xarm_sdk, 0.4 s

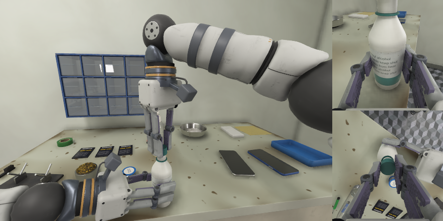R 433 -36 159, 0 0 -100, -56 83 0, 25. L 433 -36 51, 33 -92 -21, -94 -34 0, 48. Camera 147 -11 308, 97 -12 -23, -12 -99 0
right.set_servo_cartesian([433.1, -35.8, 158.7, -179.9, 0.1, -146.1])
right.set_gripper_position(174)
left.set_servo_cartesian([433.2, -35.9, 50.7, 179.5, -77.9, -69.6])
left.set_gripper_position(338)

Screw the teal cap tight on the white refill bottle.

right.set_servo_cartesian([433.1, -35.8, 153.6, -180.0, 0.1, -146.0])
right.set_gripper_position(85)
left.set_servo_cartesian([433.2, -35.7, 50.6, 179.3, -77.9, -69.3])
left.set_gripper_position(270)
